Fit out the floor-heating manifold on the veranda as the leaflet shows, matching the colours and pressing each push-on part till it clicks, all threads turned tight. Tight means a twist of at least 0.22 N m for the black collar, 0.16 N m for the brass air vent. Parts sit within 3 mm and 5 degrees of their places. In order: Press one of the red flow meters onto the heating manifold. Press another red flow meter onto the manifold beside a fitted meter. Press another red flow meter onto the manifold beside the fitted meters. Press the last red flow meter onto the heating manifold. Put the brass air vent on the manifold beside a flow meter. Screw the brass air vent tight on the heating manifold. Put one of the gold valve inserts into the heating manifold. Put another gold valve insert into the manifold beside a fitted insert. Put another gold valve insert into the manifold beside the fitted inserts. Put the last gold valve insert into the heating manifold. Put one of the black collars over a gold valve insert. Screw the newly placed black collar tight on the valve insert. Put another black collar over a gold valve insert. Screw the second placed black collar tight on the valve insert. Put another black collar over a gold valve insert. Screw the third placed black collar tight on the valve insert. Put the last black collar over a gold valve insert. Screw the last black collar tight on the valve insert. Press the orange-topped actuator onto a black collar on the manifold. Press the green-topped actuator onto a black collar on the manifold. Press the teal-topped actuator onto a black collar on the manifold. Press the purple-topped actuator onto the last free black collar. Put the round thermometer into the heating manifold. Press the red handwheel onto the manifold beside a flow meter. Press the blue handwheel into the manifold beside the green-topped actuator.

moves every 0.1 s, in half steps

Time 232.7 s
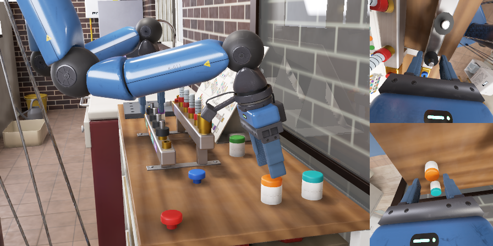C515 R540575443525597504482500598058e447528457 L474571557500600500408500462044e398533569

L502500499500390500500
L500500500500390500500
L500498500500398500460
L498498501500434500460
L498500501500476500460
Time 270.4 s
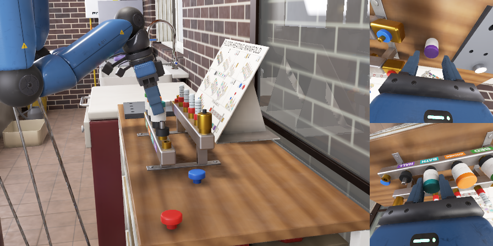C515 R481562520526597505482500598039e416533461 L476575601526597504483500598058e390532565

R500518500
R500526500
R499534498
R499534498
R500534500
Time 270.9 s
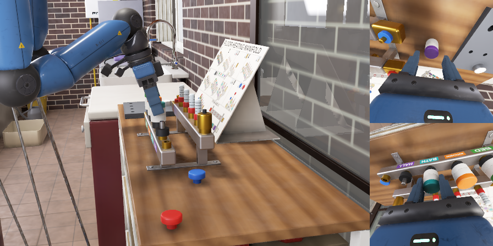C515 R481563520528596505482500598039e415532461 L475575601526597505483500598058e390532565

hold
hold
R499524498
R499516498
R499506498
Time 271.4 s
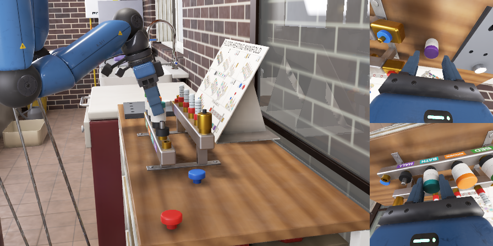C515 R481563520527596505482500598039e415533461 L476575601526597505483500598058e390532565

R500498500
hold
R500496500
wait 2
R500500500500500500500
hold
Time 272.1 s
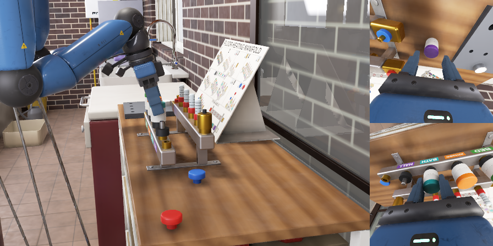C515 R481563520526596505482500598039e416533461 L476575601526597504483500598058e390532565

hold
hold
R500500500500500500515 L502522499
L500540497
L499542498
L500536500500498500460
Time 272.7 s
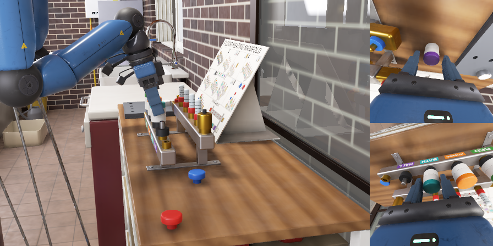C515 R481563520526596505482500598053e416533461 L476582601525597504483500598058e389532565

L500526500500498500460
L500514500500500500460
L500506500
hold
L500500500500500500460
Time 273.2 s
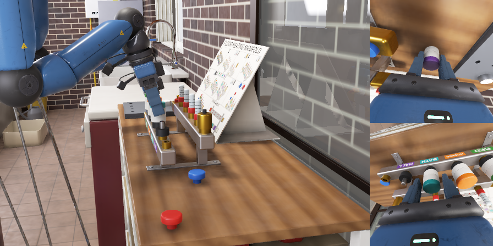C515 R481563520526596505482500598054e416533461 L476585601525597505482500598039e389532565

L500498500500500500490
L500498500500500500490
L500500500500500500490
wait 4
R497474500 L501476494500502500500
R495450496 L501452484500504500500
R491442492500498500500 L502432463500508500500
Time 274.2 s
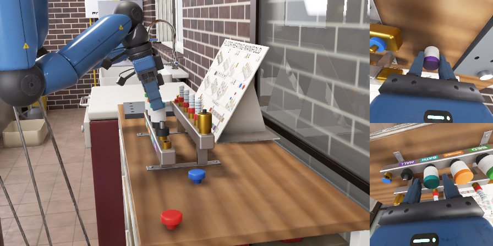C515 R480558520526596505482500598054e417533462 L476580599525597504484500599038e389532565

R492450483499498498500 L504422444500512500500
R495468468500498497500 L507418431499516498500
R502486450 L510420424499518498500
R509506427500496500500 L514424421499518498500
R514522411498494501503 L517428418499518498500
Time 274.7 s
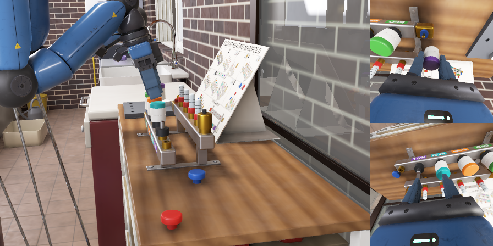C515 R480551509527596506479500598054e412532459 L478559581527596501498500600038e390532568

R517530401498496501500 L519434417499518498500
R517532398498496501500 L518442415499518498500
R515534399498496501500 L513460412499518498500
R515534399498496501500 L509476407499518498500
R515534399498496501500 L508488400500520500500
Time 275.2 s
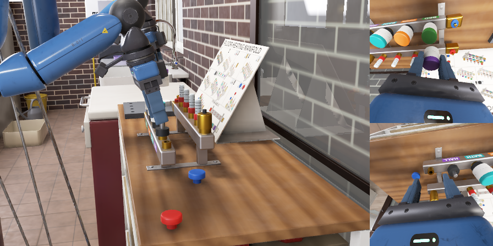C515 R485560481525597507475500597057e398530458 L482546557528596496514500599038e399533569

R517534398498496501500 L505496392500520500500
R519534397498496501500 L505500389498520501500
R519534397498494501500 L507502388498522501500
R517532398498494501500 L508500387498522501500
R517532398497496502500 L510500389498520501500
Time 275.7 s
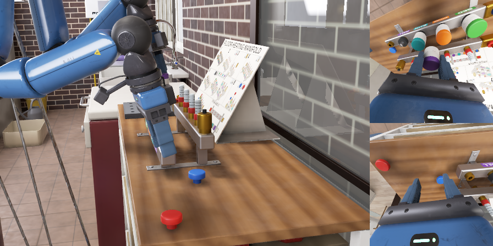C515 R489569454523597508470499595057e400531467 L484546528526596491533500594038e408532564

R516532397498496501500 L509506397498518501500
R511532397499496498500 L506512407500518500500
R505532399499496498500 L501526423501516502500
R504532404499496498500 L499540440500514503500
R503526422499498496500 L499542463498510501500
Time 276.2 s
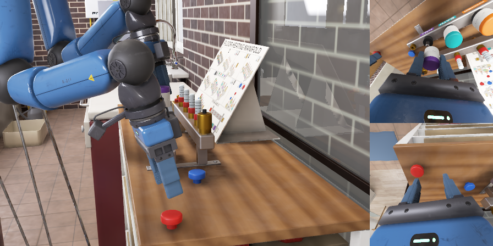C515 R491578426523597509466499594057e413533466 L485551504523597488548500588038e415530556

R501520443 L499532483
R501512469 L498520494500502500500
R503502490498498501500 L497510500
R500500500 L500504500
hold
